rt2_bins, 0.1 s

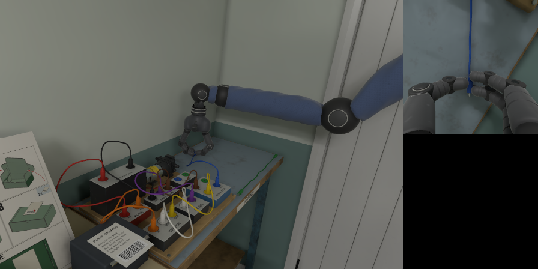R 908 -498 842, 2 -1 -100, 100 -5 2, 3, tips 0 -16 158, 15 7 160, -15 12 159. Base. Camera 742 553 1304, 13 -94 -33, -98 -16 8

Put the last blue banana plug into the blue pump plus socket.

0 125 131 144 125 122 116 255 128 128 128 128 128 128 128 128 128 128 128 128
